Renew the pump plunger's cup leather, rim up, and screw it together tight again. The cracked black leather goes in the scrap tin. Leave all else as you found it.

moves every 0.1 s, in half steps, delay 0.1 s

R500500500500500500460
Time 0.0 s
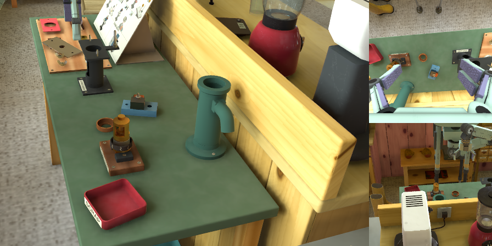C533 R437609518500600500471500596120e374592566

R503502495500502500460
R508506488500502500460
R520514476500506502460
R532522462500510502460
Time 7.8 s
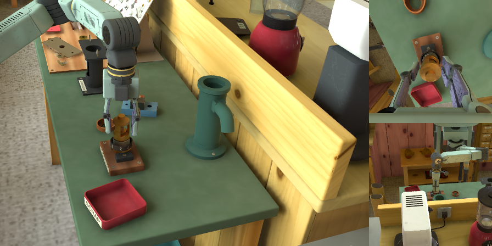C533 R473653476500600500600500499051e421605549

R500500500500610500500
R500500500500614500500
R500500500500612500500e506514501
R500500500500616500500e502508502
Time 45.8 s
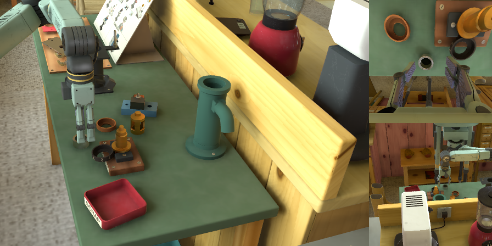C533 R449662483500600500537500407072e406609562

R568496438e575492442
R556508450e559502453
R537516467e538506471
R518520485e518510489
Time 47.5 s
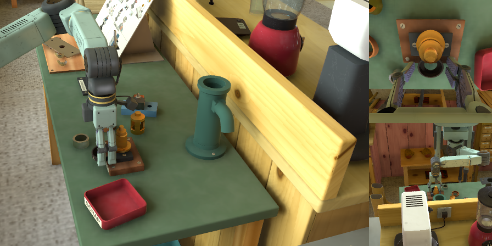C533 R462670472500600500537500407072e420611552

hold
R500500500500500500500
hold
hold
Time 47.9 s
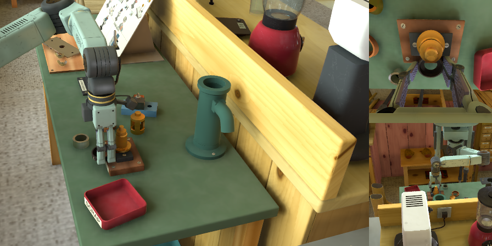C533 R462669472500600500537500407055e420611552

hold
hold
hold
R496500499
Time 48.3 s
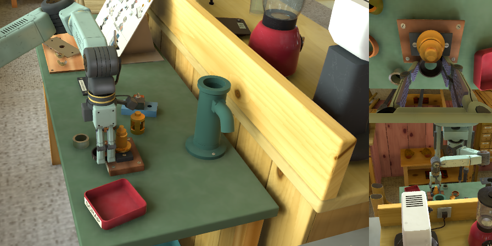C533 R462669472500600500537500407052e420611552

R489500496
R485500494
R485498493
R489490494500498500500
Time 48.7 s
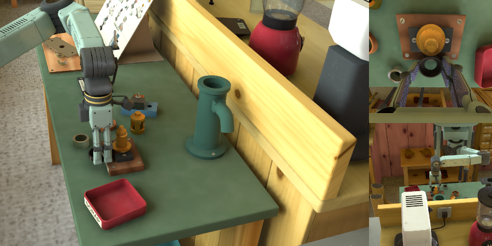C533 R459669471500600500537500407052e420610552

R497480494500496500500
R506466485500494500500
R515456467500490500500
R525462443500488500500e540480447
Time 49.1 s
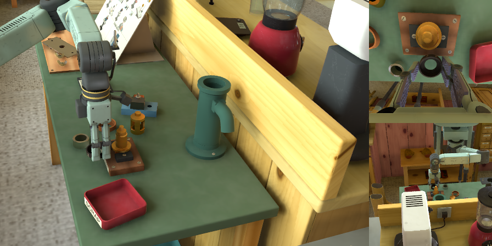C533 R460663467501600500542500409052e421606549

R533474423500488500500e563510430
R538488412500488500500e568518421
R541496406500488500500
R539498406500488500500
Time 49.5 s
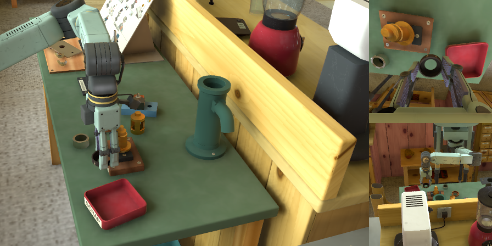C533 R467659450500600500550501413052e434607533

R539500408500490498500
R533508423500490498500
R528514440498490498500
R518518462498492498500
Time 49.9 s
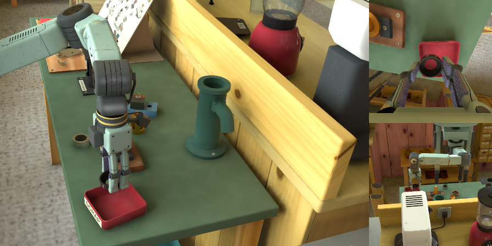C533 R474660433500600501556501417052e441607516

R509518482500494498500
R503514495
hold
R500500500
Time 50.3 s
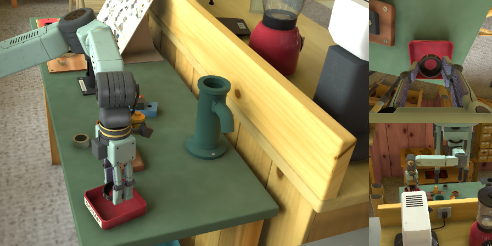C533 R476663431500600501558500419052e442608514

hold
R498502500
R498510500
R498522500
R498534500
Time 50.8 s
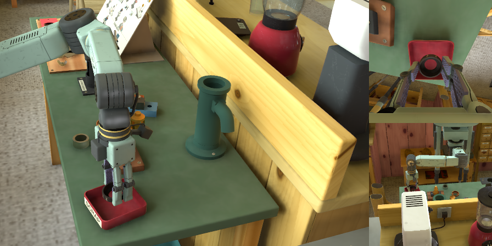C533 R475665431501600500558500419052e443609515

R498540500
R500532500
R500522500
R500514500
